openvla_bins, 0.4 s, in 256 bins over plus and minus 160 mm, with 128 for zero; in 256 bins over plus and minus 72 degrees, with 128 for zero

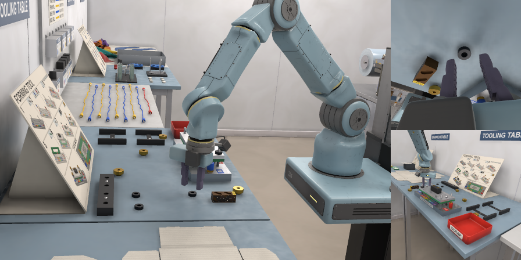R 6 134 1155, -6 96 28, -85 -20 48, 32. Base. Camera 480, 7 -96 -27

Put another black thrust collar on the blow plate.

127 141 132 128 128 128 115 128 128 128
